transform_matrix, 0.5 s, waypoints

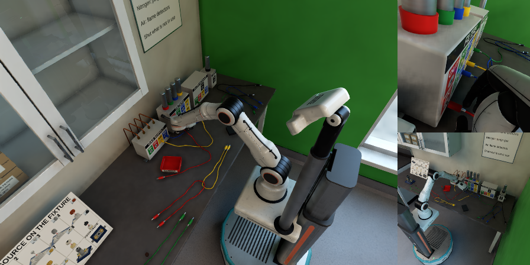R 754 -173 866, 34 0 -94, 1 -100 0, 8, tips 24 46 155, 25 88 157, 9 62 103, -14 58 90, -31 56 79. Base. Camera -6 683 2049, 39 -55 -73, -85 -51 -7
matrix: 0.942 0.008 0.337 0.754 0.007 -1.000 0.002 -0.173 0.337 0.001 -0.942 0.866; gripper: 0.008; thumb: 0.024 0.046 0.155; index: 0.025 0.088 0.157; middle: 0.009 0.062 0.103; ring: -0.014 0.058 0.090; little: -0.031 0.056 0.079
base: 0.000 0.000 0.000

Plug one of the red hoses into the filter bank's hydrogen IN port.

matrix: 0.943 0.016 0.332 0.754 0.016 -1.000 0.003 -0.173 0.332 0.002 -0.943 0.866; gripper: 0.000; thumb: 0.024 0.051 0.155; index: 0.025 0.083 0.157; middle: 0.009 0.062 0.105; ring: -0.014 0.057 0.093; little: -0.029 0.055 0.085
